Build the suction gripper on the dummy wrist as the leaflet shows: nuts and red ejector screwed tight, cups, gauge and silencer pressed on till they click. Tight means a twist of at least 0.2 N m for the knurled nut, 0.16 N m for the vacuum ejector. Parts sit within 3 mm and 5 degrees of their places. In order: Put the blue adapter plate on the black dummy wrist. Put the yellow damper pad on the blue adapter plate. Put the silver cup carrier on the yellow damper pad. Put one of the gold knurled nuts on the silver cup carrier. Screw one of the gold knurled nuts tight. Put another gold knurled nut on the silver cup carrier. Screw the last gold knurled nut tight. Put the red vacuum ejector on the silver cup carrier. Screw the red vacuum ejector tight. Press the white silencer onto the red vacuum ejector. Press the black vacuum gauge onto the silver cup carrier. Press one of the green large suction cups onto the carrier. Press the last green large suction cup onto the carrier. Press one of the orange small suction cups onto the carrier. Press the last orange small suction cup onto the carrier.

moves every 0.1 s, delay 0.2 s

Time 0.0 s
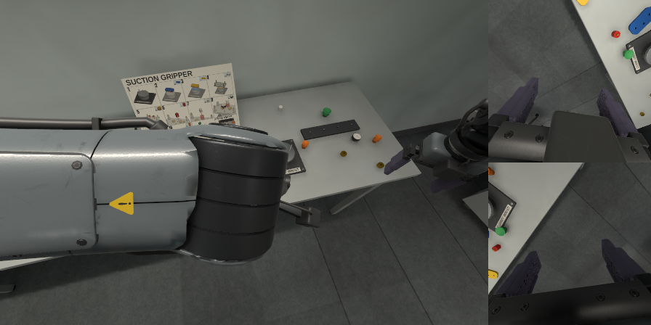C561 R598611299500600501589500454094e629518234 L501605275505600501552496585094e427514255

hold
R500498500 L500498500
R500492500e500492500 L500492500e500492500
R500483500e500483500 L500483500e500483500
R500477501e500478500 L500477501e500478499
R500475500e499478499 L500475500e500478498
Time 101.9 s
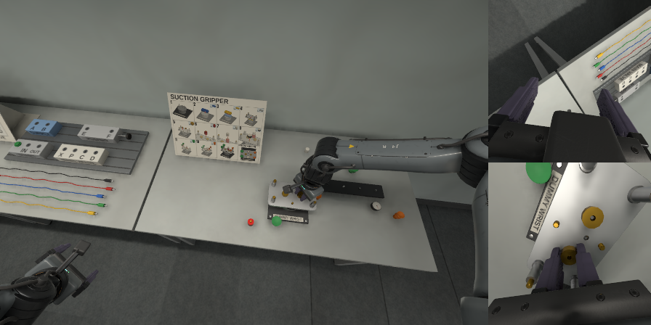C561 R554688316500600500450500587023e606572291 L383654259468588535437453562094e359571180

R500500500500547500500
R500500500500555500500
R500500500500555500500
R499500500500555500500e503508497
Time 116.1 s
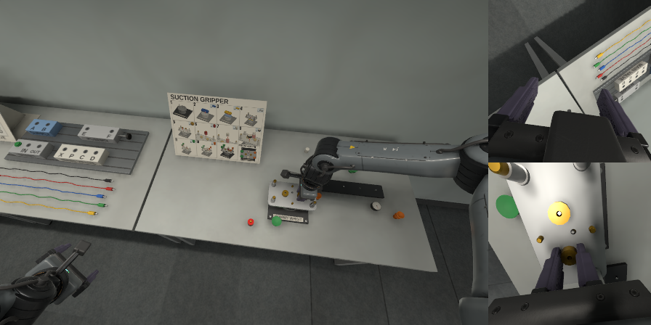C561 R554689316500600500526500597023e608577289 L383654259468588535437453562094e359571180

R499500500500558500500e501507498
R499500500500558500500
R499500500500557500500
R499500500500557500500
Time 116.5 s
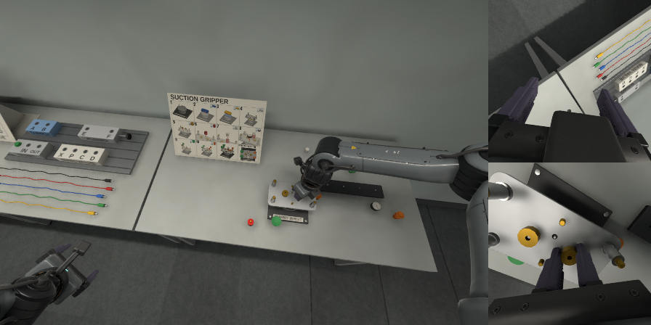C561 R554689316500600500591500542023e610581288 L383654259468588535437453562094e359571180

R499500501500557500500
R499500501500557500500e501506498
R499500501500557500500
R499500501500557500500
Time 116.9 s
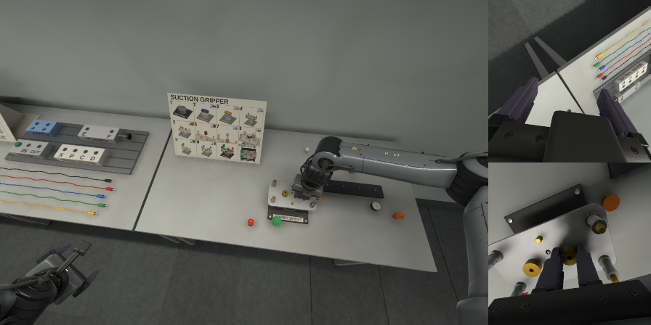C561 R554689316500600500586500448023e611586286 L383655259468588535437453562094e359571180

R499500501500557500500
R499500501500558500500e501505498
R499500501500558500500
R500500501500557500500
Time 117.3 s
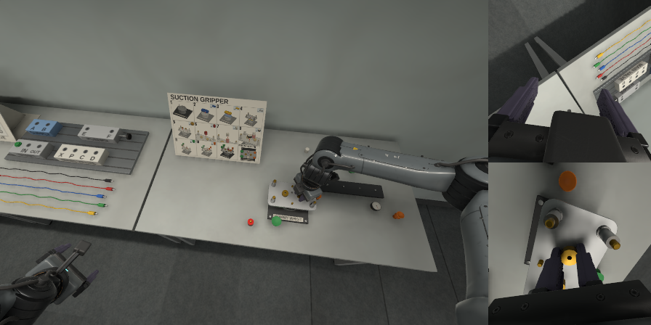C561 R553689316500600500527500404023e612589284 L383654259468588535437453562094e359571180

R500500501500557500500
R500500501500557500500
R500500501500553500500e500505498
R500500501500533500500
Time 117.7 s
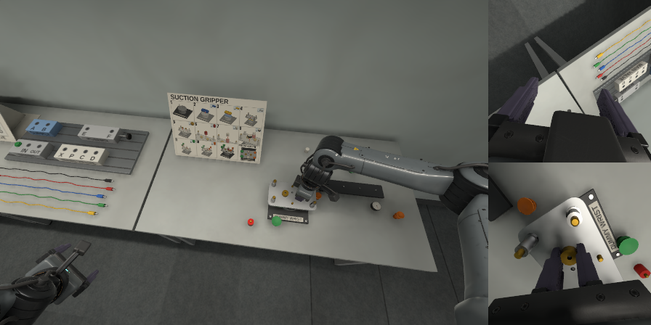C561 R554689316500600500435500424023e612592283 L383654259468588535437453562094e359571180

R500500501500512500500
hold
hold
R500500501500501500510
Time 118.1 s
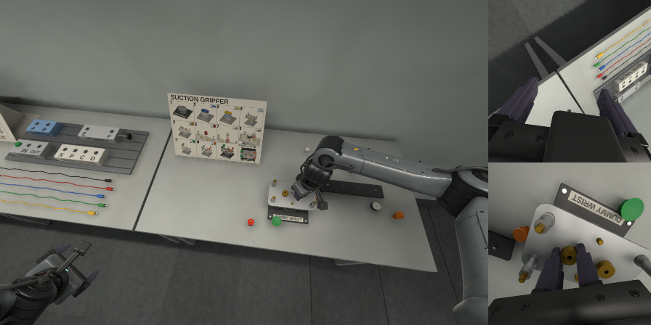C561 R554689316500600500411500455023e612593283 L383655259468588535437453562094e359571180

hold
hold
hold
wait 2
R500500499
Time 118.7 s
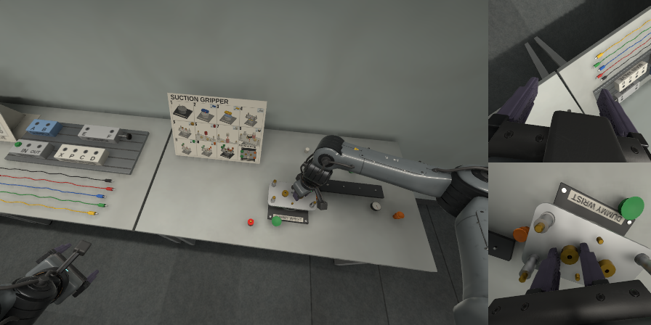C561 R554689317500600500410500456033e612593283 L383654259468588535437453562094e359571180

hold
hold
R500491500
R497483500500499500500e501487504
R486483502500495500500e492484511
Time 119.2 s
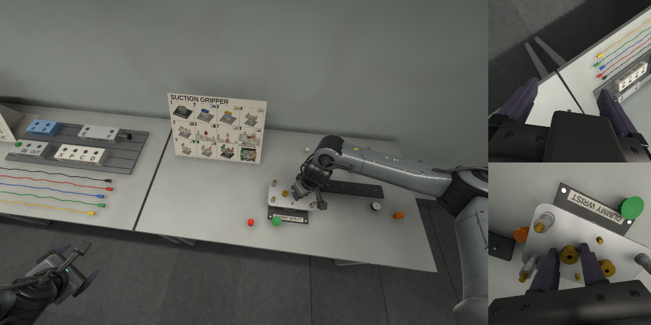C561 R554688316500600500410500456033e612592283 L383654259468588535437453562094e359571180

R474489503500490500500e480487517
R467500504500487500500e472493519
R468511504500487500500e471502516
R480515502500492500500
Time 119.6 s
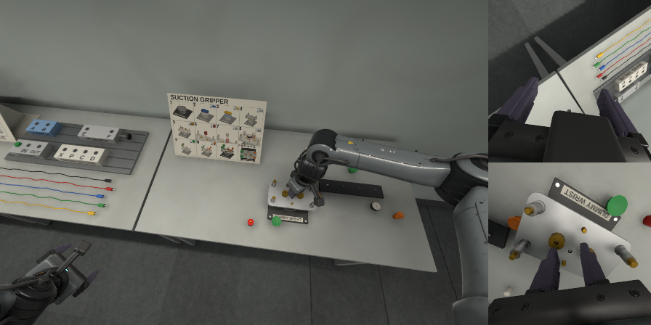C561 R546683318500600500415500447033e608588287 L383654259468588535437453562094e359571180

R493514500500497500500
R500509500
R500504500
hold
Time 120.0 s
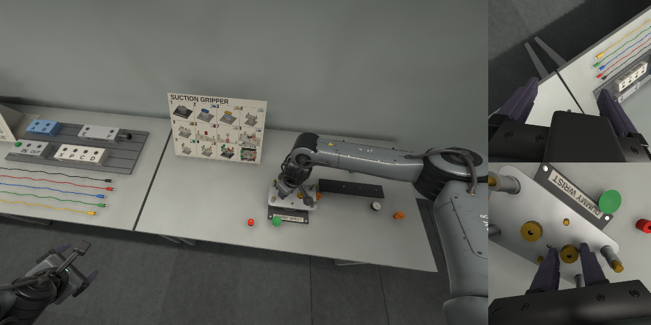C561 R539689318500600500421500439033e599590291 L383654259468588535437453562094e359571180

hold
R501500500500500500467
hold
R500500500
hold
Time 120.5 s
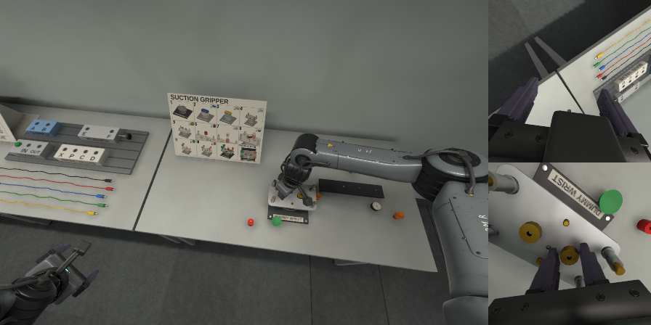C561 R539689318500600500421500439033e600590291 L383654259468588535437453562094e359571180

hold
hold
hold
hold
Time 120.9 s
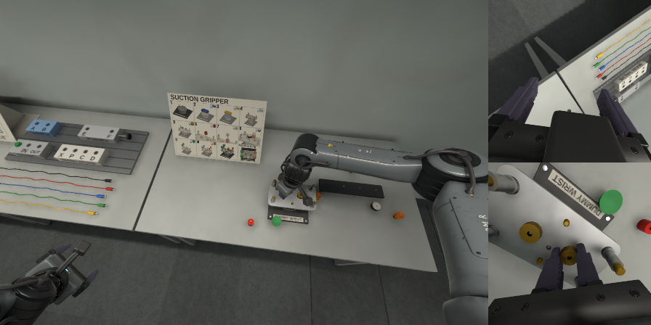C561 R539689318500600500421500439023e600590291 L383654259468588535437453562094e359571180

R500500500500508500500
R500500500500515500500
R500500500500517500500
R500500500500515500500
R500500500500510500500
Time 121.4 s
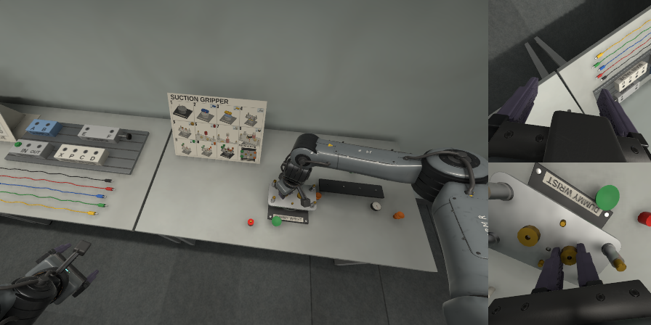C561 R539689318500600500413500451024e600591291 L383654259468588535437453562094e359571180

hold
hold
R500500500500501500510
R500500500500501500509
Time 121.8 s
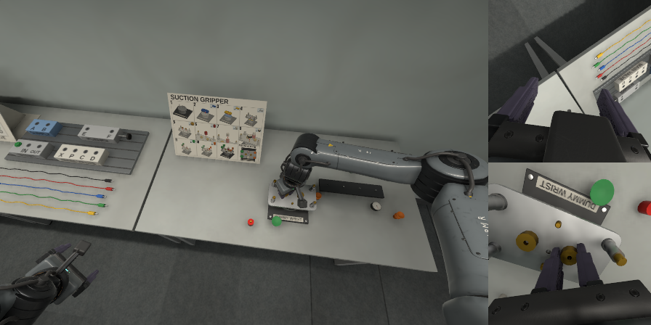C561 R539689318500600500409500458024e600591291 L383654259468588535437453562094e359571180

hold
hold
hold
hold
hold
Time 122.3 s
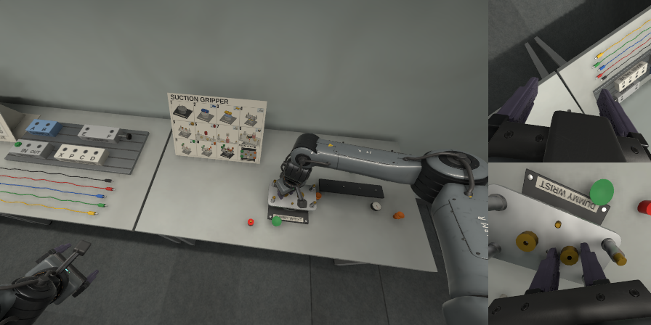C561 R539689318500600500409500459033e600591291 L383654259468588535437453562094e359571180

hold
R500489500500500500507
R499477499500499500500e504485502
R494463497500493500500e501469507
R486457491500485500500e494459511
R473466482500471500500e481461514
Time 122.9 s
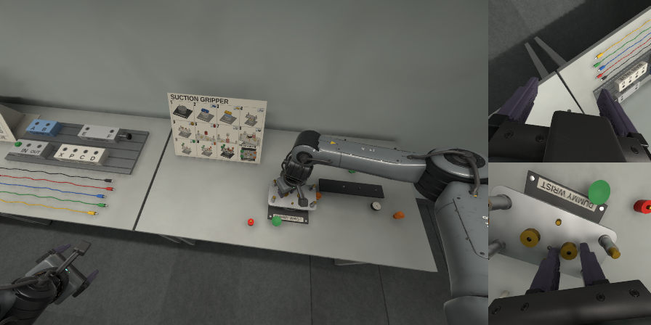C561 R538684318500600500409500459033e601589291 L383654259468588535437453562094e359571180

R463482474499457500500e472475514
R458500470499451500500e462493514
R457514470500451500500e459504512
R459527472500453500500e455511510
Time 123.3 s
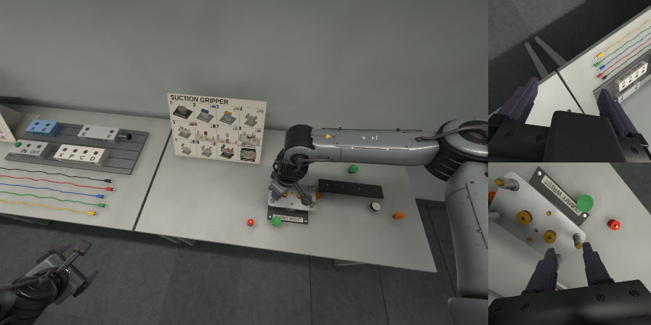C561 R525670310500600500442500419040e590574298 L383655259468588535437453562094e359571180

R463537475500458500500e456519506
R473545480500468500500e467532500
R482548487500478500500e475532497
R491541493500488500500
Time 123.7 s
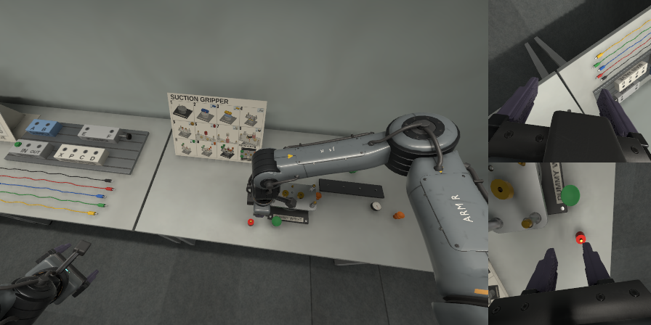C561 R508684298500600500505500400040e572582301 L383654259468588535437453562094e359571181

R496527498
R499514500
R501507500
R500503500500500501500
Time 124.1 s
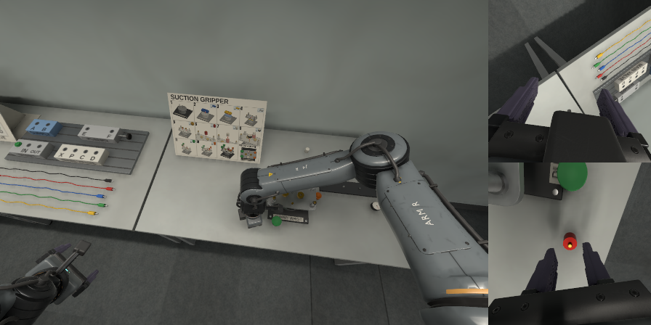C561 R504698296500600500520500402040e566589300 L383654259468588535437453562094e359571180

hold
hold
hold
R501507500
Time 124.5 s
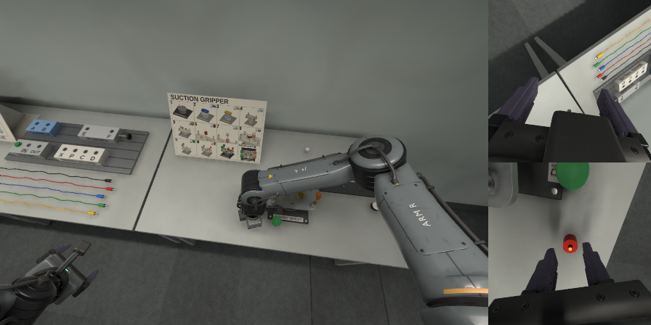C561 R504700296500600500520500402040e567591299 L383654259468588535437453562094e359571180

R501515499
R500519498
R499518499
R500513500
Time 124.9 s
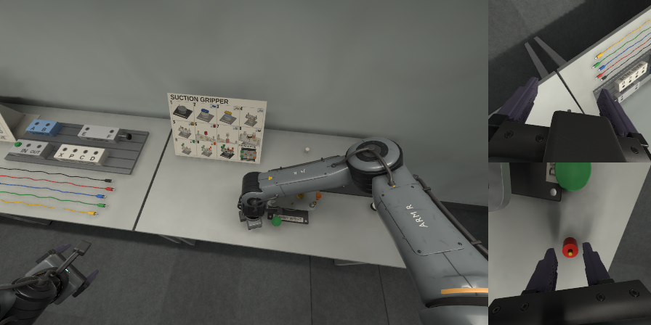C561 R505705295500600500520500402040e566594298 L383654259468588535437453562094e359571180

R501509500
R500505500
hold
hold
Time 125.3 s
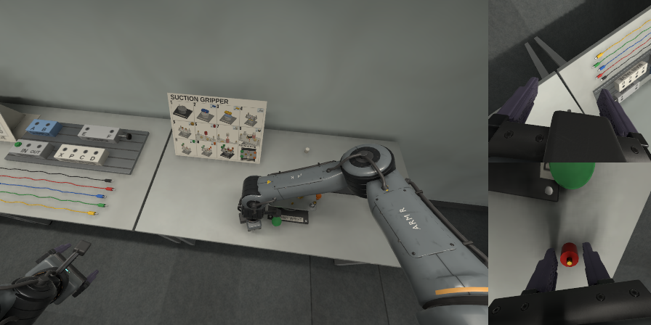C561 R505710295500600500520500402040e565597298 L383654259468588535437453562094e359571180

R501500500500500500460
hold
R500500500
hold
hold
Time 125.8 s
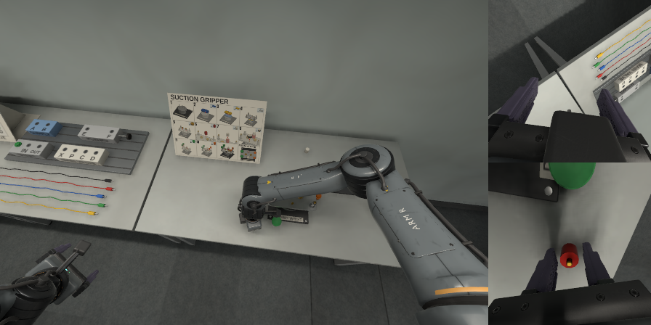C561 R505710295500600500520500402040e565597298 L383654259468588535437453562094e359571180

hold
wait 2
R500489500
R500476501500499500500
R502463503500496500500e507475507
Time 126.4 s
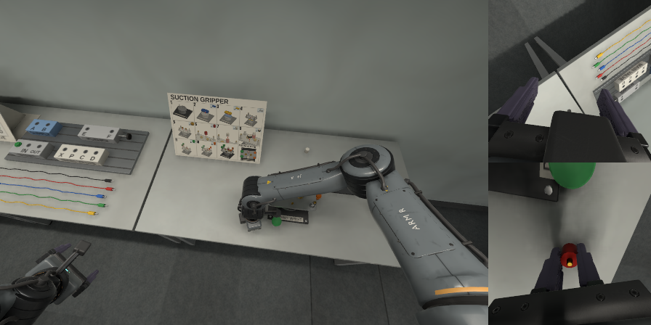C561 R505709295500600500520500402025e565596298 L383654259468588535437453562094e359571180

R505454504500490499500e510467508
R512448509500478499500e517461507
R519448514499465500500e522456505
R524457518499455500500e523459502
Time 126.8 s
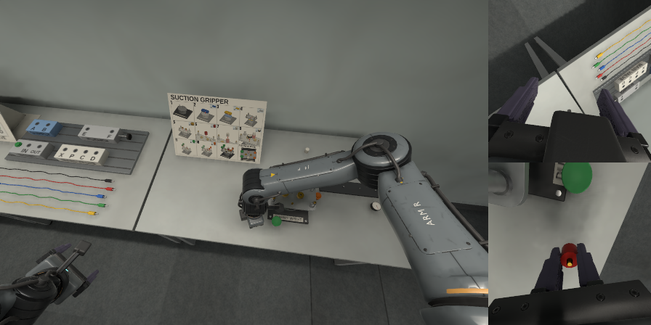C561 R506692296500600500532500405025e571583301 L383655259468588535437453562094e359571180

R527468520500450499500e523465499
R527477520500449500500e521471496
R527484520500448500500e522475495
R528488520500448500500e520480494
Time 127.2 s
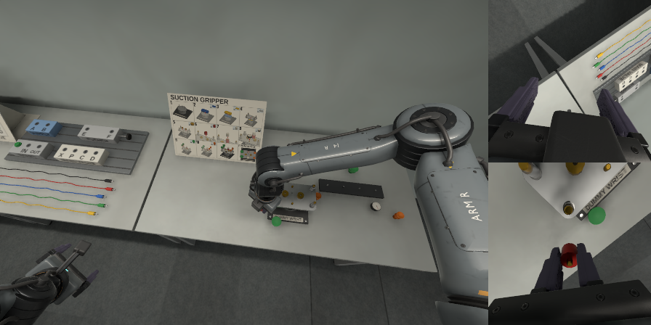C561 R517674304500600500585500447025e581566300 L383654259468588535437453562094e359572180

R528491521500448500500e516481494
R527495521500448500500e515484494
R527496521500448500500e513485494
R528500520500448500500e509488495
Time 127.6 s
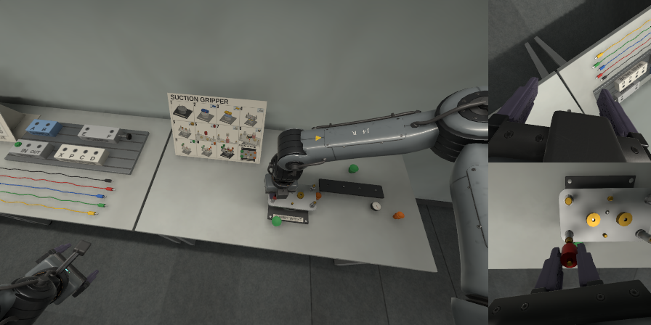C561 R529670313500600500597500523025e589558298 L383654259468588535437453562094e359571180

R527504520500448500500e508493496
R526514520501449500500e516512496
R524523518501453500500e520530496
R517527511500469500500e513532498
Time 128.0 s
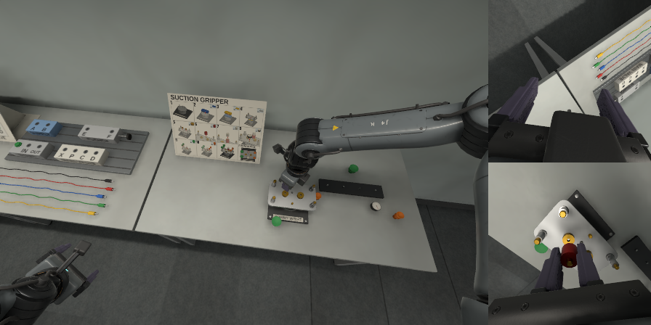C561 R540670321500600499560500580025e592555296 L383655259468588535437453562094e359571180

R508523505500485500500e504527499
R501514503e502516500
R501508501500498500500e502511499
hold
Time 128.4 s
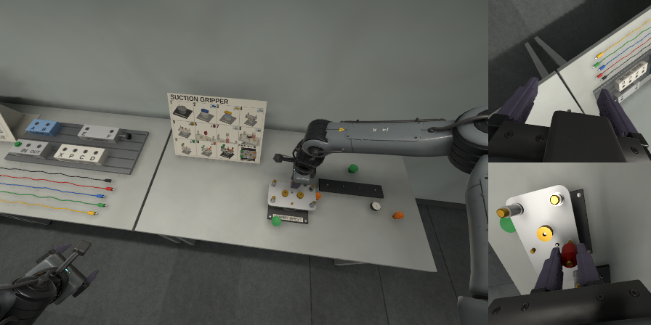C561 R547680326500600500516500599025e598567295 L383655259468588535437453562094e359571180

hold
hold
hold
R499502500
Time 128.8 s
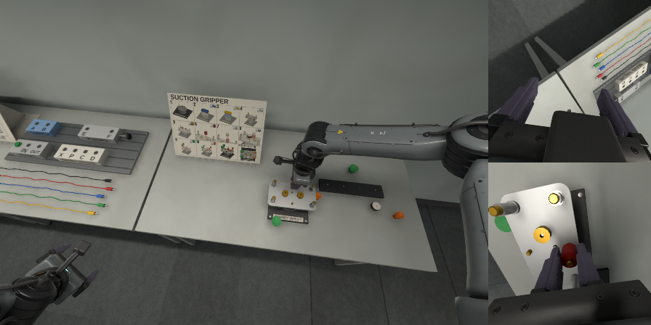C561 R548682326500600500514500599025e598569295 L383654259468588535437453562094e359571180

R499505500
R499505500
R500503500
R500502500
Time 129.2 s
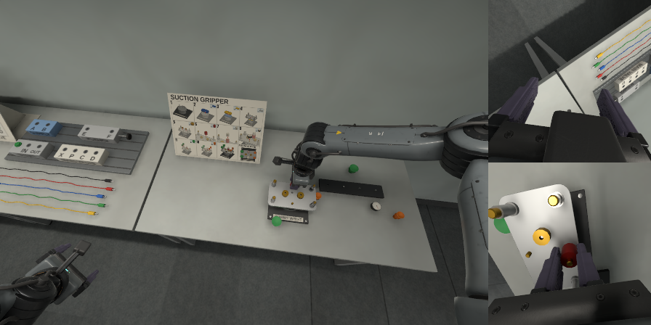C561 R547684326500600500514500599025e598570295 L383654259468588535437453562094e359571180

R500503499
R500503499
R500503500
R500502500
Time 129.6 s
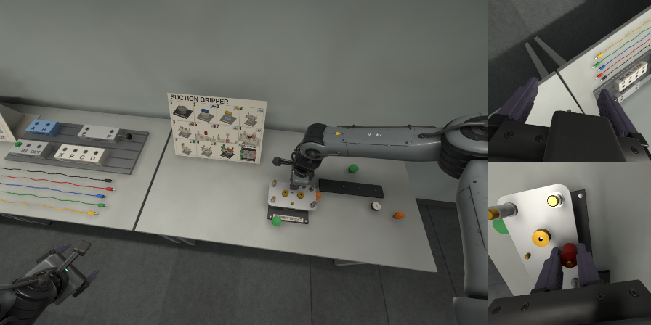C561 R547685326500600500514500599025e597571295 L383654259468588535437453562094e359571180

hold
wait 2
R500501501
R500502501500504500500
R500501500500524500500
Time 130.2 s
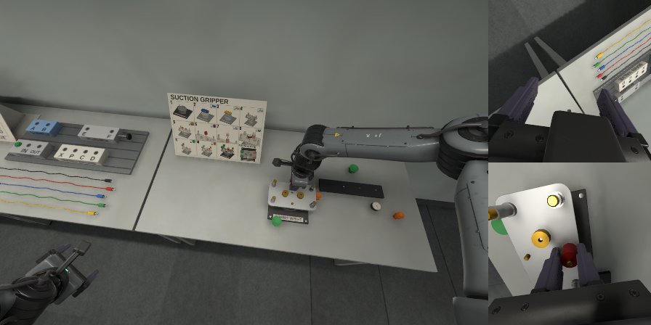C561 R547686326500600500514500599025e597571295 L383654259468588535437453562094e359571180

R500501500500546500500
R500501500500556500500
R500501500500557500500
R500501500500557500500e504510497
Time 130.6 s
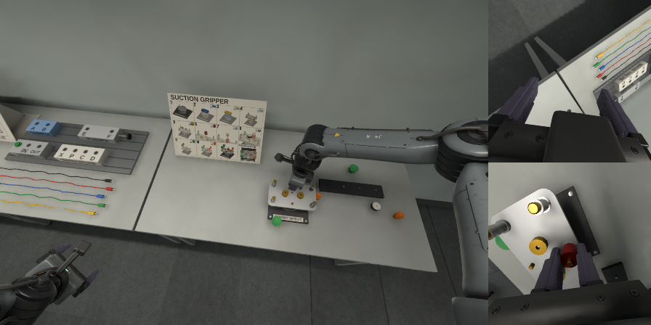C561 R547686326500600500558500582025e599576294 L383654259468588535437453562094e359571180

R499501500500558500500
R499501500500558500500
R499501500500557500500
R499501500500557500500e502508498
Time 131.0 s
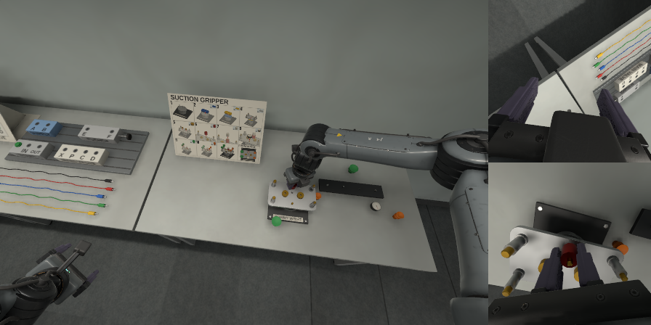C561 R547686326500600500600500508025e601581292 L383655259468588535437453562094e359571180

R499501500500558500500
R499501500500558500500
R499501500500557500500
R499501500500557500500
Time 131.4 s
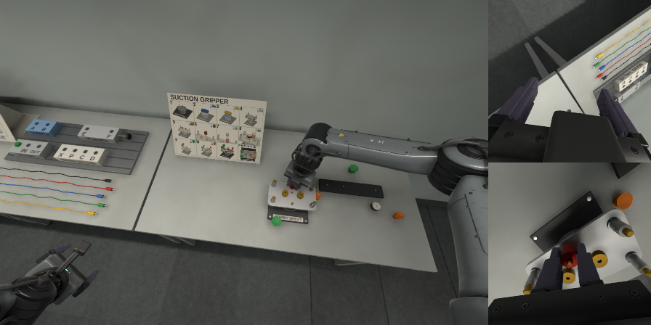C561 R547686326500600500570500429025e603584291 L383654259468588535437453562094e359571180

R499501500500558500500e500508498
R499501500500558500500
R499501501500557500500
R499501501500557500500
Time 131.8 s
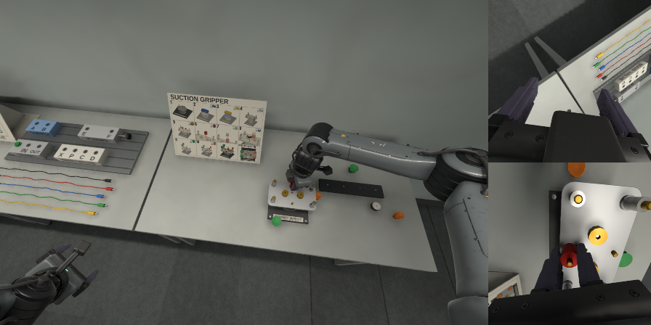C561 R547686326500600500490500400025e604588290 L383654259468588535437453562094e359571180

R499501501500558500500e500507498
R499501501500558500500e500499500
R499501501500557500500
R499501501500557500500e499504499
